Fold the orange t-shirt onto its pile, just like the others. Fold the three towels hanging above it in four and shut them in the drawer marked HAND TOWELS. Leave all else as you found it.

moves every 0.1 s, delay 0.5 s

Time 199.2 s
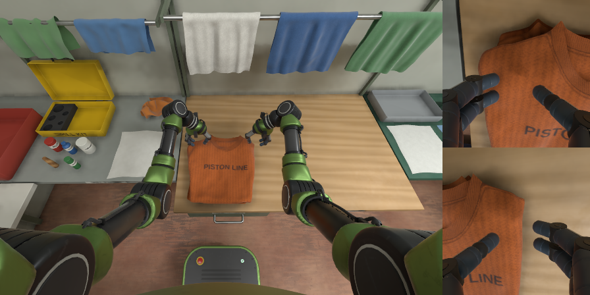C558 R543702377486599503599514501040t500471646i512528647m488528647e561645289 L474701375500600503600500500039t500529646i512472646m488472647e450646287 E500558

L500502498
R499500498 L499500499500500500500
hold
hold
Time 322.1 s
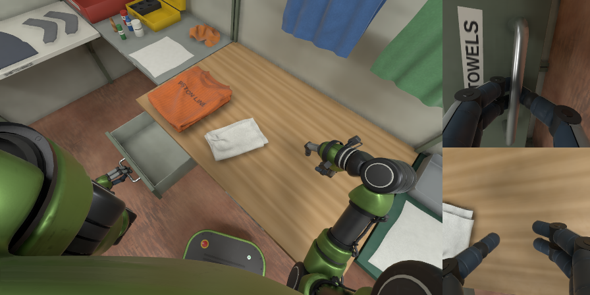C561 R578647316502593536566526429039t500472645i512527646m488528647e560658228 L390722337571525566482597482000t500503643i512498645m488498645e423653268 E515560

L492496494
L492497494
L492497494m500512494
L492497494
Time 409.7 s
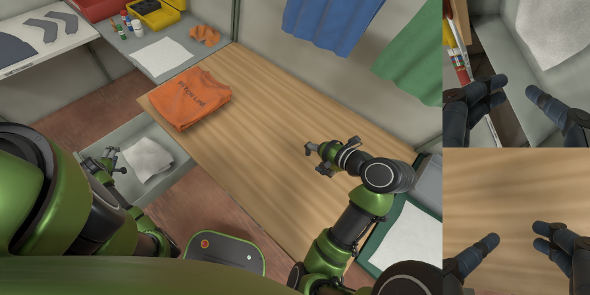C561 R578647316502593536566526429039t500472645i512527646m488528647e560658228 L385694345491552585478582448021t500520645i512481646m488481647e457658249 E515560

L500503507504484484500
L500504506504485484500
L500504506503485484500t500501500m500499500
L500504506503485484500
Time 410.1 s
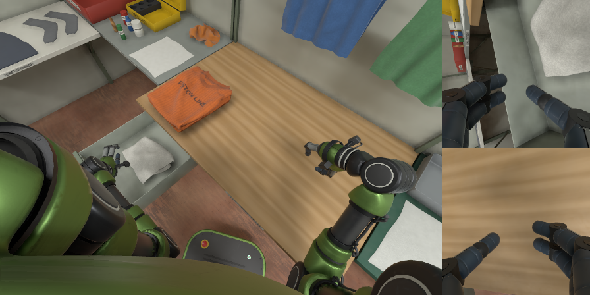C561 R578647316502593536566526429039t500472645i512527646m488528647e560658228 L385694349481547586507588454023t500521645i512481647m488480647e457658249 E515560

L500504506502484484500
L500505506502484483500
L500505506501485483500t500501500i500499500m500499500
L499506505501485483500
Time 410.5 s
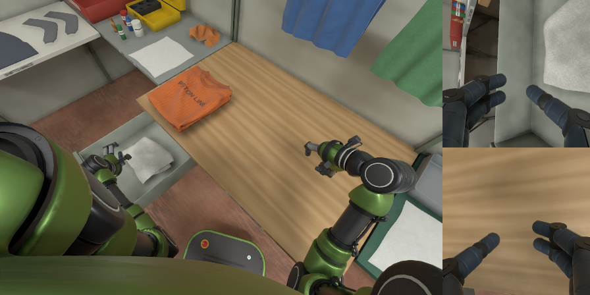C561 R578647316502593536566526429039t500472645i512527646m488528647e560658228 L385695351474546585530587461023t500521645i512480647m488480647e455658250 E515560

L499505505500485483500
L499505505500485483500
L499505505499485483500
L499505504499485483500
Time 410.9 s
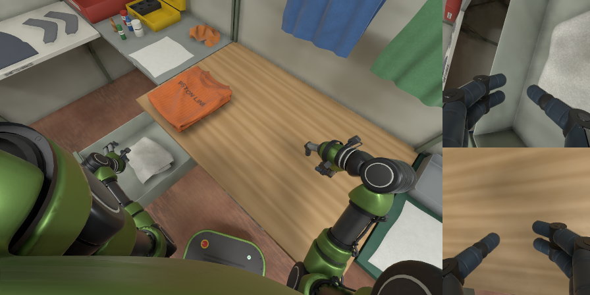C561 R578647316502593536566526429039t500472645i512527646m488528647e560658228 L385697353467549581553580472024t500521645i512480647m488480647e454658252 E515560

L499505504499485483500
L499505504498485483500
L499505504497485483500t500501500i500499500m500499500
L498505504497485483500
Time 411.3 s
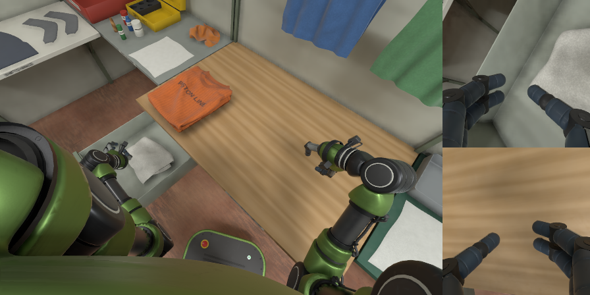C561 R578647316502593536566526429039t500472645i512527646m488528647e560658228 L384700356464556574573567485026t500522645i512479647m488479647e451658255 E515560

L498505503497485483500
L498505503497486483500
L499505503496486483500
L499505503495486483500
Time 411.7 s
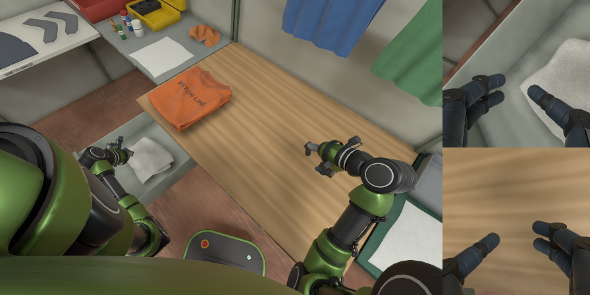C561 R578647316502593536566526429039t500472645i512527646m488528647e560658228 L384702357463565567587550500026t500522645i512479647m488479647e448658258 E515560

L499506502495486482500
L498506502495487482500
L498506502494487482500t500501500i500499500m500499500
L497505503493487483500
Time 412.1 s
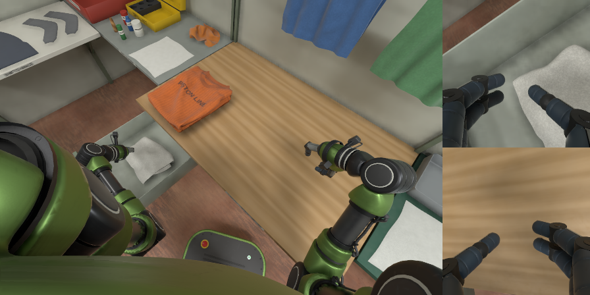C561 R578647316502593536566526429039t500472645i512527646m488528647e560658228 L383705359467576556594528517028t500523646i512478647m488478647e444658262 E515560

L498506502493488483500
L498506502493488483500
L499505501493489483500i500499500
L499505501493490484500
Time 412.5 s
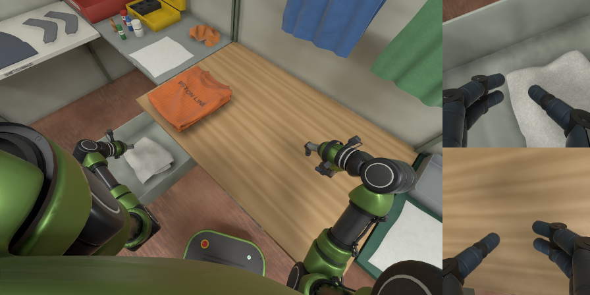C561 R578647316502593536566526429039t500472645i512527646m488528647e560658228 L383707360476586546594509532028t500523646i512478647m488478647e440657266 E515560

L498504501493491486500
L498503501494493489500
L499502500496495492500t500501500m500499500
L500501499497497494500
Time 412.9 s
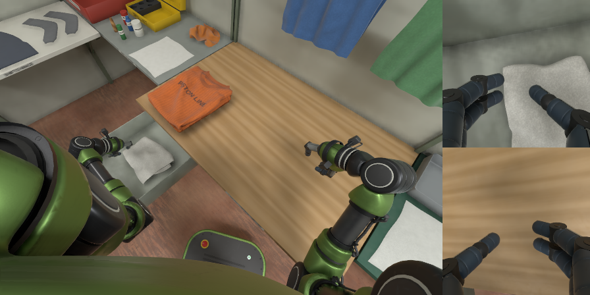C561 R578647316502593536566526429039t500472645i512527646m488528647e560658228 L382710361489593536588493546030t500524646i512477647m488477647e434655272 E515560

L500500499498498496500
L500499500
hold
hold
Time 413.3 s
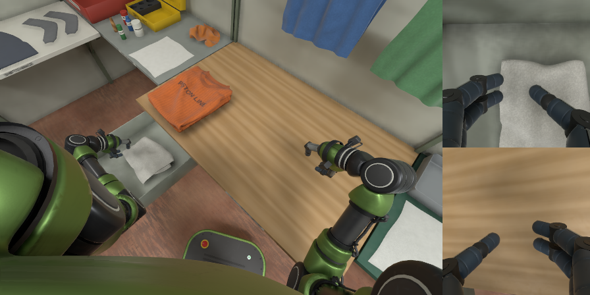C561 R578647316502593536566526429039t500472645i512527646m488528647e560658228 L382712361503596527580482557030t500524646i512476647m488477647e428652276 E515560

hold
L501500499
L501503499
L500505498
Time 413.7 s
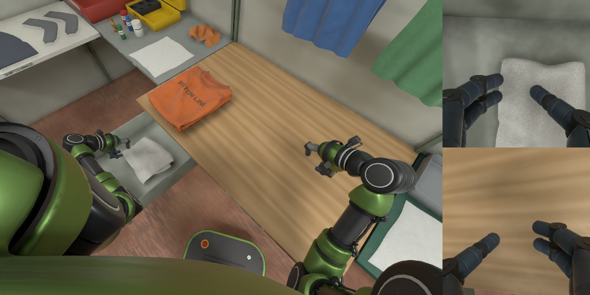C561 R578647316502593536566526429039t500472645i512527646m488528647e560658228 L382712361508597524577479560031t500525646i512476647m488476647e426651278 E515560

L500506498
L500505499
L501506499
L501506499501499500500
L501506499
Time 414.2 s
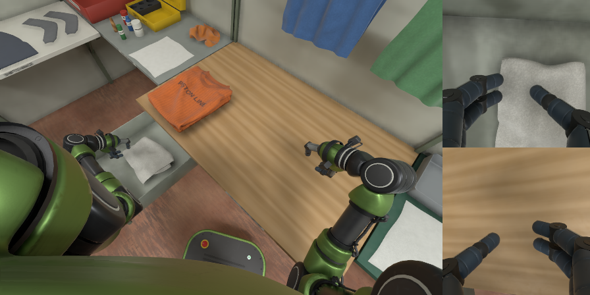C561 R578647316502593536566526429039t500472645i512527646m488528647e560658228 L382713361508597524577479560032t500525646i512476647m488476647e426651278 E515560

L500506498
L500506498500500499500
L500506499
L500505499
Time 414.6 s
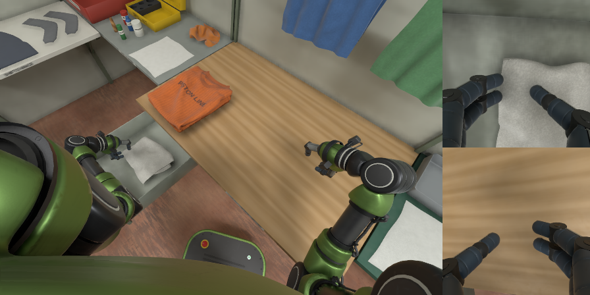C561 R578647316502593536566526429039t500472645i512527646m488528647e560658228 L382715361508597524577479560032t500525646i512476647m488476647e426651278 E515560

L500505499
L500505499
L500506499
L500506499
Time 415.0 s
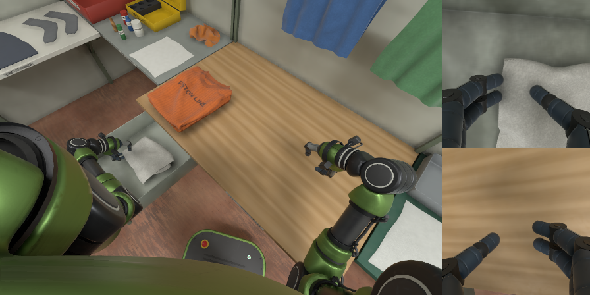C561 R578647316502593536566526429039t500472645i512527646m488528647e560658228 L382718361508597525576478561032t500525646i512476647m488476647e426651278 E515560

L501505499
L500504499
L501504499
L500505499
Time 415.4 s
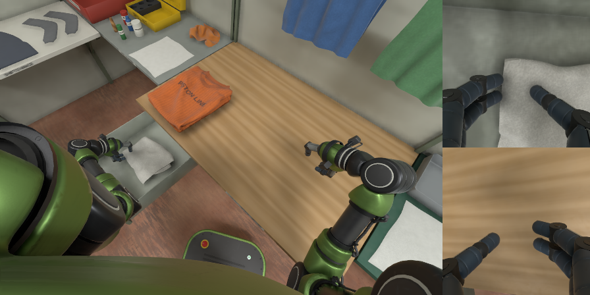C561 R578647316502593536566526429039t500472645i512527646m488528647e560658228 L382720361509597524576478561032t500525646i512476647m488476647e425651279 E515560

L501504499
L501499499
L501498500
Lm500498501
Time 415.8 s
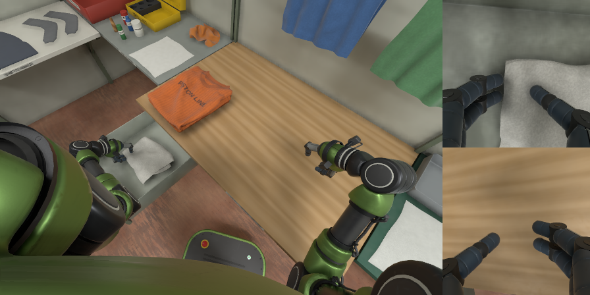C561 R578647316502593536566526429039t500472645i512527646m488528647e560658228 L382722361508597525576478561032t500525646i512476647m488476647e425651279 E515560

hold
hold
Lt500499500
hold
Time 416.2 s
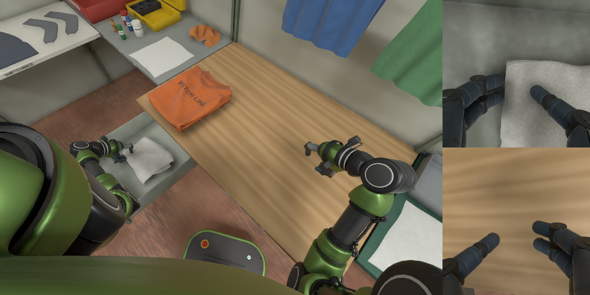C561 R578647316502593536566526429039t500472645i512527646m488528647e560658228 L382723361508597524576478561031t500525646i512476647m488477646e424651280 E515560

L501500499500500502500
L501500500499500503500
L501501500498500504500t500501500
L501501500498500503500t500499500i500501500m500501500
L501500500t500495499i500504499m500503499
L501500500t500491497i500507498m500507498
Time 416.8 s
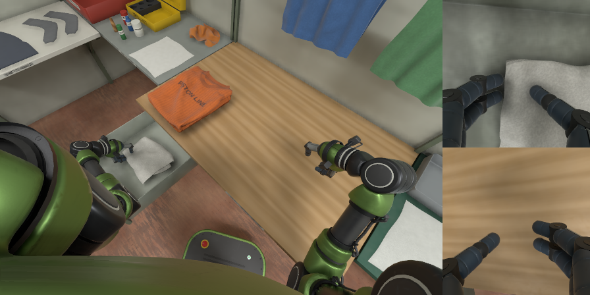C561 R578647316502593536566526429039t500472645i512527646m488528647e560658228 L382723361508597524576478561031t500525646i512476647m488476647e425651279 E515560

L502500501t500485495i500512497m500511497
L502500501501500499500t500485494i500512496m500512496
L502500500t500493498i500506499m500506499
L502500500502501498500t500499501
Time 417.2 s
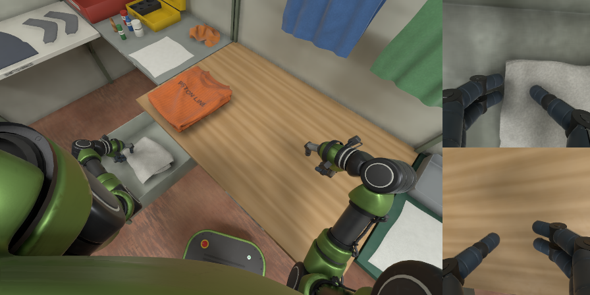C561 R578647316502593536566526429039t500472645i512527646m488528647e560658228 L382723361505597523577482561031t500525646i512476647m488477647e426651279 E515560

L502500500502501497500m500501501
L502500501503501497500t500499500m500502500
L501500501503500496500t500498500i500502500m500503500
L501501501504500496500t500497500
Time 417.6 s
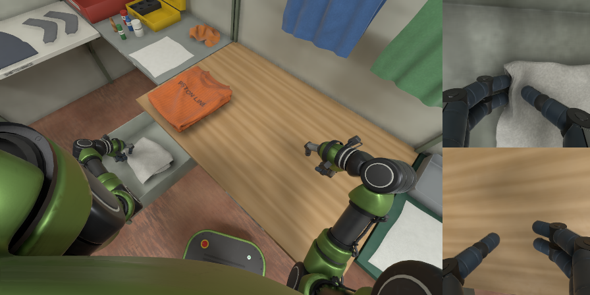C561 R578647316502593536566526429039t500472645i512527646m488528647e560658228 L383724361505597522577482561008t500512641i512487644m488486644e426651279 E515560

L502500500504501496500i500502500
L502501500504501495500t500496499i500503499m500504499
L502500500505501495500t500495498i500504499m500505499
L502501500505501494500t500496499m500504499
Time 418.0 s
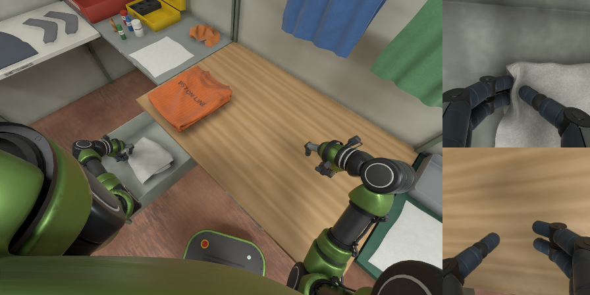C561 R578647316502593536566526429039t500472645i512527646m488528647e560658228 L383724362508597525577478560007t500511642i512488644m488487645e425651280 E515560

L502501500505501494500t500495498m500505499
L502500500505501494500t500493497i500505498m500506498
L501500500504501496500t500490496i500507498m500508498
Lt500488495i500508497m500509497
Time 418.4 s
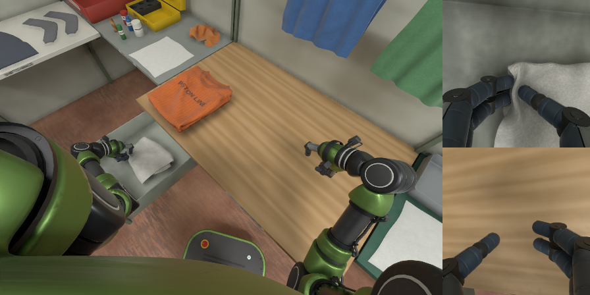C561 R578647316502593536566526429039t500472645i512527646m488528647e560658228 L384724362513595529576472558005t500511643i512489645m488488645e423650280 E515560

L501500500t500487494i500510497m500510497
Lt500484492i500511495m500512495
hold
hold
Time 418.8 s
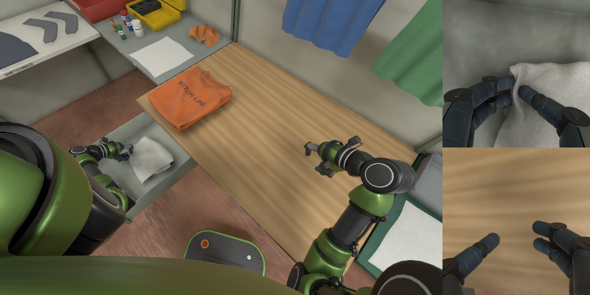C561 R578647316502593536566526429039t500472645i512527646m488528647e560658228 L384724363519592534575464556004t500511643i512490644m488489645e421649281 E515560

Li500511496
L501498499500501501500
L502495499501502503500
L503492499503503506500
L504488499505504508500t500490496i500507498m500507498
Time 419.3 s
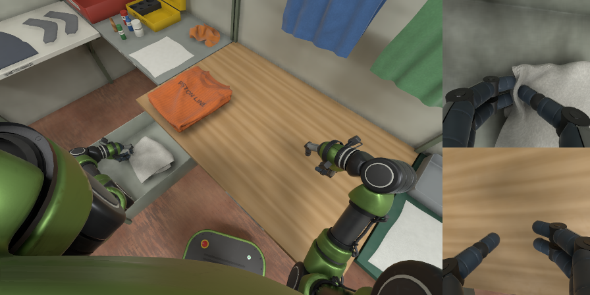C561 R578647316502593536566526429039t500472645i512527646m488528647e560658228 L384724363522591536574460554002t500510643i512492644m488491644e420648281 E515560

L505485499506505511500t500495499i500502500m500503500
L505481499507506513500m500503499
L506478499508508515500t500494498i500503499m500504499
L507476499509509517500i500504498m500505498
L507475499509510518500t500493497
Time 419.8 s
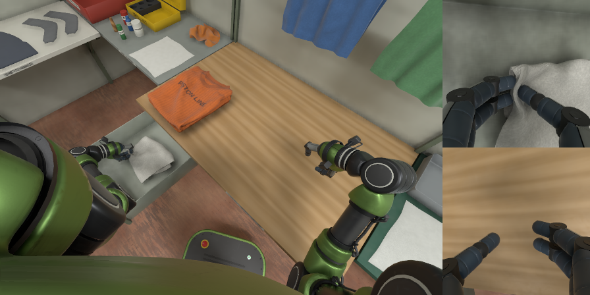C561 R579647316502593536566526429039t500472645i512527646m488528647e560658228 L385723363519591537577463552001t500510643i512492644m488491644e422649280 E515560

L507474498509510518500
L507474499509511518500
L507474499508511518500
L506474499508512518500t500494498
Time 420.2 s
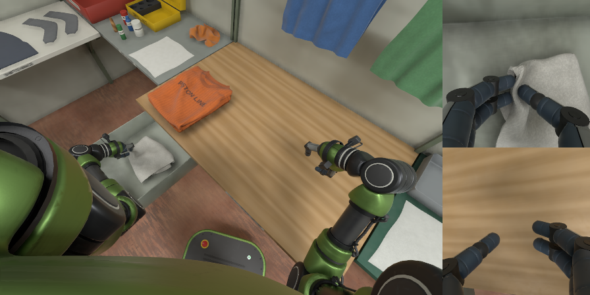C561 R578647316502593536566526429039t500472645i512527646m488528647e560658228 L386717363509590543585471544003t500510644i512491646m488489646e429653275 E515560

L505475499508512517500
L505475499508512517500
L505475499508512518500
L505475499507512518500
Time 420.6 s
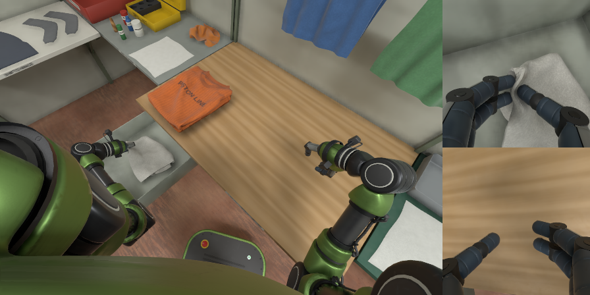C561 R578647316502593536566526429039t500472645i512527646m488528647e560658228 L388707363494584554595489528002t500510644i512490645m488489646e436656269 E515560

L504475499507512518500i500505498m500506498
L504475499507512518500
L504476499507512518500
L504476499506513518500
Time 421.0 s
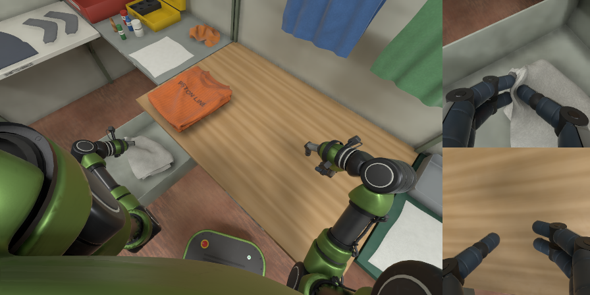C561 R578647316502593536566526429039t500472645i512527646m488528647e560658228 L390699363486577562599506516002t500509644i512490645m488489646e441657265 E515560

L504476499506513518500
L503476499506513518500
L503476499506513518500
L503477499505513518500
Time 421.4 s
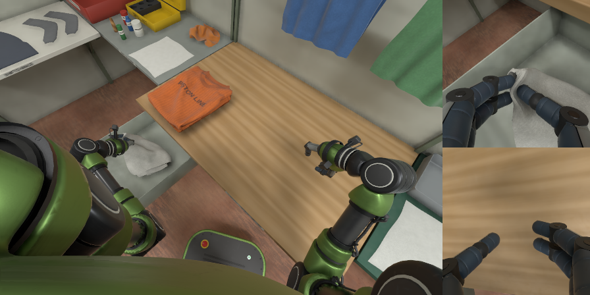C561 R578647316502593536566526429039t500472645i512527646m488528647e560658228 L391690363479567571596527502002t500509644i512490645m488490646e445658261 E515560

L503477500505513518500
L502477500505513518500
L502477500505513518500
L502477500505513518500
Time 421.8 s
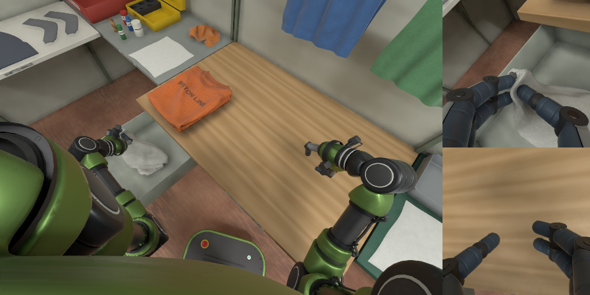C561 R578647316502593536566526429039t500472645i512527646m488528647e560658228 L392681363477555580585551489002t500509644i512490645m488490646e447658259 E515560

L503478500504513518500
L503478500504513518500
L502478501503513518500
L501478501503513518500
